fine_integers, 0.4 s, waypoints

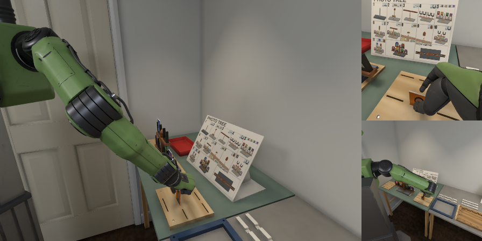R 272 -491 72, 28 41 -87, 71 -69 -10, 14, tips 15 27 125, 16 67 125, 7 44 74, -10 40 66. Base. Camera -323 -799 558, 86 42 -28, 43 -90 -3
27202,-49118,7236,-25814,-10506,-6191,1355,1549,2691,12466,1553,6703,12511,668,4390,7369,-977,3988,6603,0,0,0

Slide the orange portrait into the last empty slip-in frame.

27189,-49126,7208,-25818,-10504,-6198,97,1454,3605,12469,1554,5742,12608,661,4399,7299,-975,3988,6613,-4,0,5
